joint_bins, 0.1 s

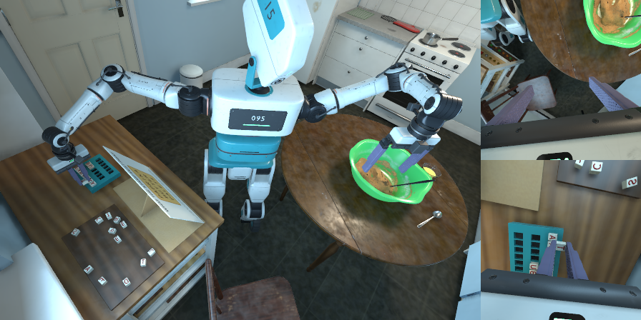R joints 86 115 -108 82 -85 68 -80, 157 -702 81, 0 0 -100, 72 -69 0, 22. L joints 4 121 18 102 125 -103 19, 337 424 429, 0 0 -100, 0 100 0, 128. Torso joints 383. Base. Camera 805 -179 1003, -64 14 -75, 7 99 12

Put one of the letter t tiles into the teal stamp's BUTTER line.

127 139 127 132 128 126 119 19 128 129 128 127 128 128 128 255 127 128 128 128
